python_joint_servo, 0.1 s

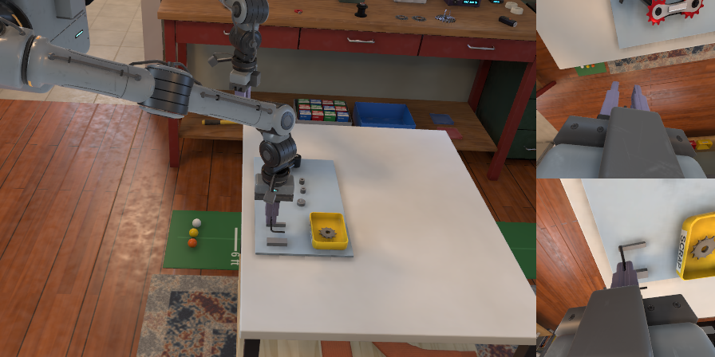R joints 76 -12 -123 33 -62 16 45, 570 -1 61, 0 0 -100, 99 15 0, 3. L joints 79 59 -91 108 -82 -9 128, 435 320 194, 0 1 -100, -19 -98 -1, 25. Torso joints 524. Base. Camera 642 -1099 984, -6 81 -59, 99 13 7
right.servo_j([1.330, -0.217, -2.142, 0.575, -1.077, 0.283, 0.778])
right.gripper.move(0.003)
left.servo_j([1.387, 1.024, -1.589, 1.884, -1.436, -0.149, 2.226])
left.gripper.move(0.025)
torso.move(0.524)
base.move(0.000, 0.000, 0.000)

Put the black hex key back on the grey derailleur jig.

right.servo_j([1.314, -0.225, -2.150, 0.556, -1.063, 0.283, 0.774])
right.gripper.move(0.000)
left.servo_j([1.387, 1.024, -1.588, 1.883, -1.436, -0.150, 2.226])
